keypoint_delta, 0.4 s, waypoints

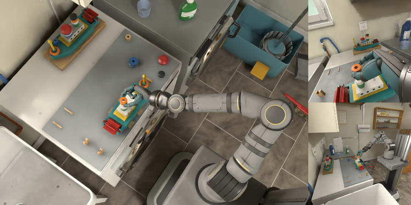R -59 1103 368, -78 56 -30, -37 -1 93, 12, tips 13 22 104, 13 57 105, 6 37 53. Base. Camera 1264, 4 95 31, 100 -5 0

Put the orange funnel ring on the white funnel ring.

R499505499496499509505499487t501509498i501492498m500500500
